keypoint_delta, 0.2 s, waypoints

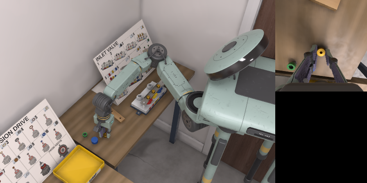R -137 1393 955, 0 100 0, 90 0 -43, 22. Base. Camera 2178, 1 75 66, 100 -2 0

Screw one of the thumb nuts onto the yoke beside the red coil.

R500494501510500497490500507 B500500500
